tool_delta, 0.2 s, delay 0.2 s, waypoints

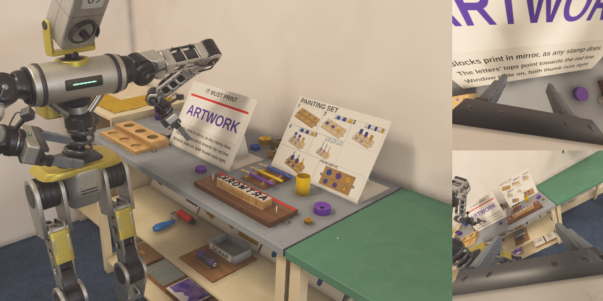R -378 438 1095, 77 38 52, 49 18 -85, 110. L -175 682 1896, 54 82 19, 33 1 -94, 80. Base. Camera 1579, 0 37 93, 100 0 0

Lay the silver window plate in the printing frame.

R500499500500500500500 L500499500499500500500 B387500502
